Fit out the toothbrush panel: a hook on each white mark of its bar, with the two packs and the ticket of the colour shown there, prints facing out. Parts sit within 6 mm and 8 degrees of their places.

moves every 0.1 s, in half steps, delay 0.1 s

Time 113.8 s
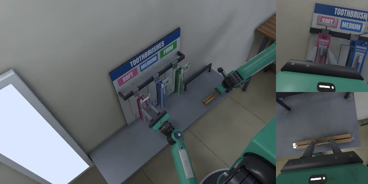C553 R593793463476592531579500561055e680688460 L481737407435465567572498569035e536772280

R501498499500500500497
R499498499
R500498497500500500497
hold
hold
hold
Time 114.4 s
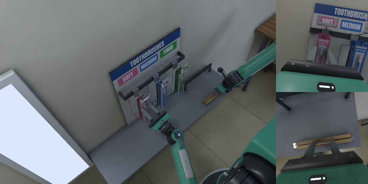C553 R592793463476592531579500561049e680687460 L481737407435465567572498569035e536772280

R501478499 L512502480
R501458496 L526504464
R499440493 L538506447
R493430490e508466500 L542504440
R479418481e496458504 L549502433
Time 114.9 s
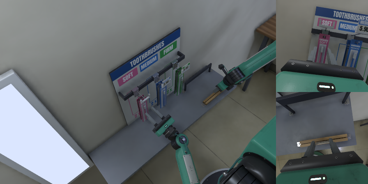C553 R593784463476592531579500561049e683684460 L487738399435466567572498569035e539772273

R462410472 L551496432
R450412465 L542494440
R443416461499500499500 L529494458
R437422458e440466513 L513496479
R433428456e432464513
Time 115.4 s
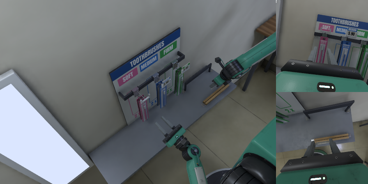C553 R580759453476592530579500561049e675672462 L498737386435465567572498569035e546769257

R430432453e423466510
R429432452500502500500e421470507 L500500497
R427434450e418468504
R426436449e414470500
R426438449e415468496
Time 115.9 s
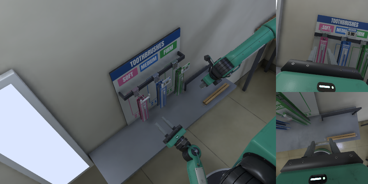C553 R563744442477592531580500560049e658665464 L498737386435465567572498569035e546769257

R426440449e417468491
R425442448e415468487 L501498499
R425442448e411468480
R425444448499500501500e416470476
R423444449
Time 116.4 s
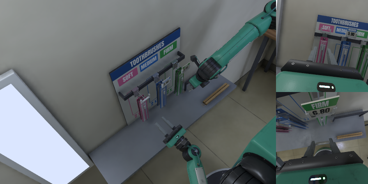C553 R543728428477592530580500561049e635656460 L498737386435465567572498569035e546769257

R422446450
R420446452500500500500
R419448453
R417450455
R415452457e422478450
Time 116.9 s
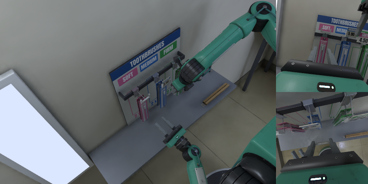C553 R522715414477593529580500561049e613650451 L498737385435465567572498569035e546769257

R413452459
R410456464
R407460467
R409466474
R414470480
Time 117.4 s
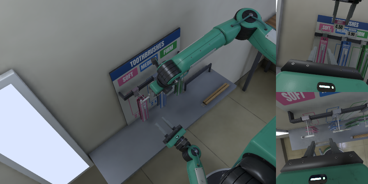C553 R498704404478593529580500561049e593646436 L498737385434465567572498569035e546769257

R432476487
R455484493
R479492498
hold
hold
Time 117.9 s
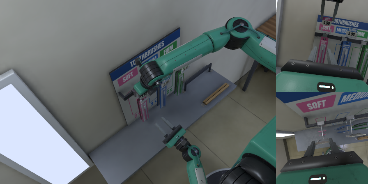C553 R484700401478593529579500561049e582646425 L497737385435465567572498569035e546769257

hold
hold
hold
R506498500
hold
R506498500 L506498500
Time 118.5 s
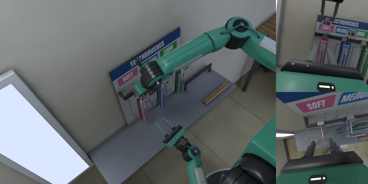C553 R485700401477593529579501561049e582646425 L497737385435465567572498569035e546769257

hold
hold
hold
R506504503
R506512506501498501500
R506512506
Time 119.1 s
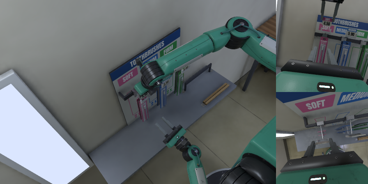C553 R485701401477593529579501561049e582647426 L498737385435465567572498569035e547769257

R504510501
R503510500
R503514500
R503516500
R503516500
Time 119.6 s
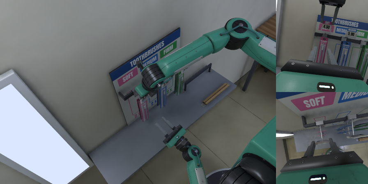C553 R485705402477593529579501561049e582649426 L498737385435465567572498569035e547769257

R503512500
R504508499
hold
hold
hold
R503498500500500500515
